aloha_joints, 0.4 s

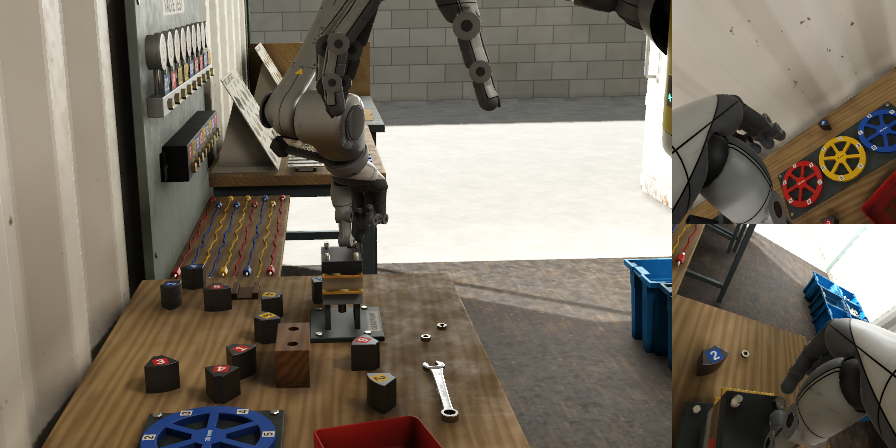R joints 98 42 -125 91 -77 80 -7, 527 -252 974, 0 0 -100, -43 -90 0, 9, tips 17 32 123, 18 69 124, 7 47 80, -11 44 71. L joints 85 102 -67 122 -92 67 -136, 499 343 1265, 0 0 -100, -100 0 0, 104, tips 9 10 133, 25 -112 135, 6 -113 135, -11 -113 131. Torso joints 833. Base. Camera 571 1071 1349, -1 -97 -25, -100 2 -2
[1.489, 1.788, -1.170, 2.126, -1.606, 1.170, -2.366, 1.00, 0.009, 0.010, 0.133, 0.025, -0.112, 0.135, 0.006, -0.113, 0.135, -0.011, -0.113, 0.131, 1.709, 0.740, -2.182, 1.592, -1.343, 1.405, -0.120, 0.09, 0.017, 0.032, 0.123, 0.018, 0.069, 0.124, 0.007, 0.047, 0.080, -0.011, 0.044, 0.071, 0.833, 0.000, 0.000, 0.000]

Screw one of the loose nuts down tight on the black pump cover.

[1.489, 1.788, -1.170, 2.126, -1.606, 1.169, -2.366, 1.00, 0.009, 0.010, 0.133, 0.025, -0.112, 0.135, 0.006, -0.113, 0.135, -0.011, -0.113, 0.131, 1.703, 0.743, -2.177, 1.579, -1.325, 1.409, -0.117, 0.01, 0.018, 0.038, 0.123, 0.019, 0.064, 0.124, 0.006, 0.047, 0.079, -0.011, 0.044, 0.071, 0.833, 0.000, 0.000, 0.000]
